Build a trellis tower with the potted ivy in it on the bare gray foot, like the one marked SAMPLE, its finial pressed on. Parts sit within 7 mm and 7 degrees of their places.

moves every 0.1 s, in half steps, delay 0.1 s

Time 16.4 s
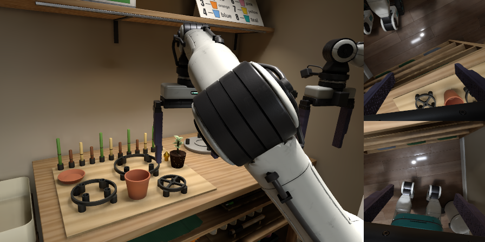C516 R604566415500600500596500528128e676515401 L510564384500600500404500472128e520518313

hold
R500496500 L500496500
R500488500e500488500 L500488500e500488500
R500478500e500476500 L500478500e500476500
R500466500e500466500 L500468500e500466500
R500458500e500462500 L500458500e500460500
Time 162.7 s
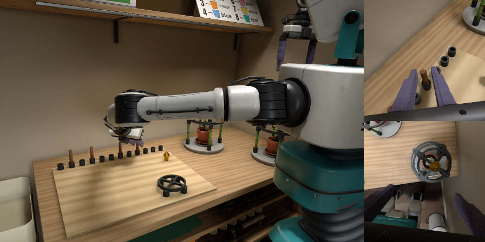C516 R620519509500600500596500528128e682475474 L458609513519564574597501475015e475540399

hold
hold
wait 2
L500486500
L500466500
L500444500
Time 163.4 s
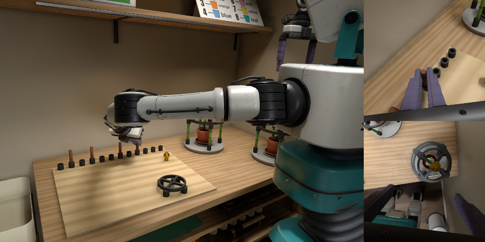C516 R620519509500600500596500528128e682475474 L458606513519564574597501475011e474538398

L503428506499498499500
L510416524499494499500
L517412545500490500500
L519414563500488500500
L519420572500488500500
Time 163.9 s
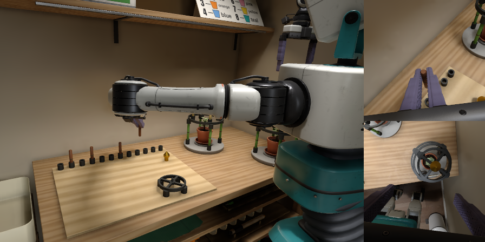C516 R620519509500600500596500528128e682475474 L461584522514565575598500482011e474530400

L519426578500488500500e516462561
L522432580501486501500
L525434583501486501500
L531438583500486500500
L538442582500486500500
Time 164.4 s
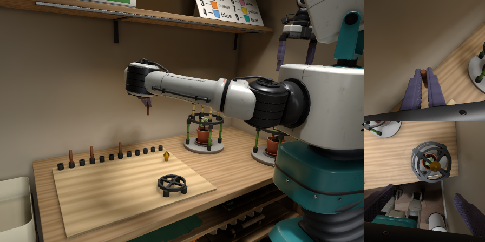C516 R620519509500600500596500528128e682475474 L468565544505565576600500494011e481521419

L545444580501488501500
L552446576501488501500
L560450570501488501500
L571452564501490501500
L581458554500490500500
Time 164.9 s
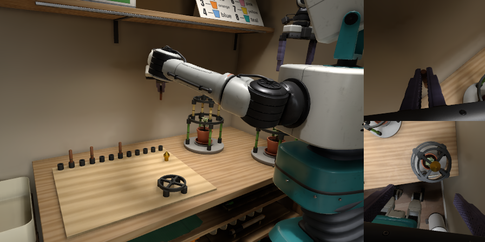C516 R620519509500600500596500528128e682475474 L483551564497564576600500504011e495512438

L590462540500490500500
L596468527500492500500e546458525
L602474516501492499500
L603478503501492499500
L605484490500494500500
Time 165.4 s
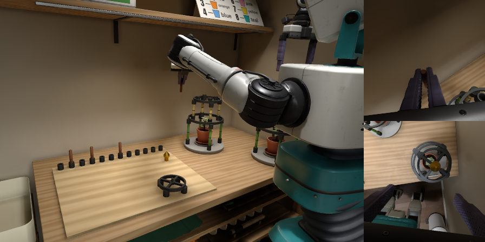C516 R620519509500600500596500528128e682475474 L510542571490564576599500513011e507501445

L602488482500496500500
L590496476499496499500
L575500475499496499500
L555502478
L537504483
